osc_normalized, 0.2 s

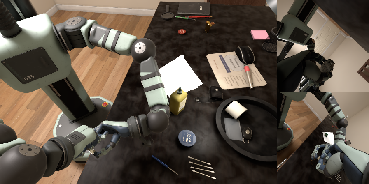R 519 92 161, 0 0 -100, -56 83 0, 0, tips 15 30 90, 16 44 92, 5 36 61, -9 34 55. L 524 99 141, 39 -92 1, 92 39 0, 31, tips 13 -18 104, 20 -61 105, 5 -61 105, -9 -36 47. Camera 739 178 603, -56 22 -80, 47 88 -9

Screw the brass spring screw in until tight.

[0.004, 0.004, -0.003, 0.000, -0.001, -0.355, 1.00, -0.004, 0.009, -0.003, 0.002, -0.008, 0.001, 0.000, 0.000, -0.009, 0.000, 0.000, 0.000, 0.002, 0.004, -0.002, 0.000, 0.000, 0.000, 0.61, 0.000, 0.007, 0.000, 0.000, 0.000, 0.000, 0.004, -0.008, 0.002, 0.000, 0.000, 0.000]
